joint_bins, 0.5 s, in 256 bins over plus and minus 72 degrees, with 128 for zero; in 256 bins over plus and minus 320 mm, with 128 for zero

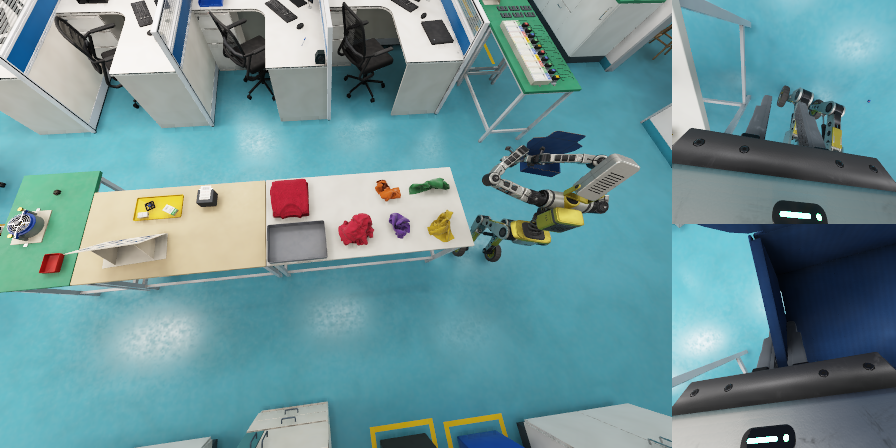R joints 117 -9 -108 86 -92 73 98, 454 115 167, 50 -2 -86, -4 -100 0, 9. L joints 131 79 -111 123 -73 102 -126, 324 330 203, 0 0 -100, 18 -98 0, 32. Torso joints 349. Base. Camera -868 1470 1682, 34 2 -94, 15 -99 4

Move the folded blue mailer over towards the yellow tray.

128 128 128 128 128 128 128 16 128 128 128 128 128 128 128 75 128 169 130 140
